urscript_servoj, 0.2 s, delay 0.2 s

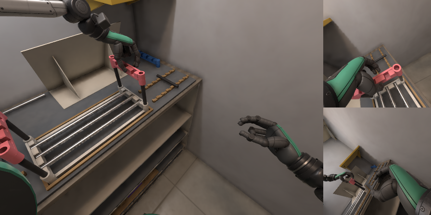R joints 6 77 -41 118 -139 -27 -74, 411 -148 144, 8 100 0, 100 -8 0, 27, tips 15 26 124, 24 68 126, 6 68 126, -10 40 66, -21 40 59. L joints -45 125 39 91 131 -42 -15, 553 262 210, -9 -14 -99, -86 50 1, 34, tips 15 -22 124, 23 -71 125, 6 -71 125, -10 -41 65, -22 -40 58. Torso joints 305. Base. Head 14 43. Camera 109 21 501, 66 18 -73, 25 -97 -2
servoj([0.1087, 1.3510, -0.7172, 2.0584, -2.4336, -0.4751, -1.2976]) # right
rq_move(182) # right
set_thumb([0.015, 0.026, 0.124]) # right
set_index([0.024, 0.068, 0.126]) # right
set_middle([0.006, 0.068, 0.126]) # right
set_ring([-0.010, 0.040, 0.066]) # right
set_little([-0.021, 0.040, 0.059]) # right
servoj([-0.7797, 2.1793, 0.6802, 1.5825, 2.2892, -0.7270, -0.2549]) # left
rq_move(165) # left
set_thumb([0.015, -0.022, 0.124]) # left
set_index([0.023, -0.071, 0.125]) # left
set_middle([0.006, -0.071, 0.125]) # left
set_ring([-0.010, -0.041, 0.065]) # left
set_little([-0.022, -0.040, 0.058]) # left
set_torso([0.305])
set_base([0.000, 0.000, 0.0000])
set_head([0.2502, 0.7508])

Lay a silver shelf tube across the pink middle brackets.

servoj([0.1046, 1.3526, -0.7143, 2.0630, -2.4281, -0.4736, -1.3050]) # right
set_middle([0.007, 0.068, 0.125]) # right
set_little([-0.022, 0.040, 0.059]) # right
servoj([-0.6148, 2.1075, 0.6304, 1.6190, 2.2265, -0.8205, -0.1651]) # left
rq_move(164) # left
set_little([-0.021, -0.040, 0.060]) # left
set_base([0.000, 0.000, 0.0004])
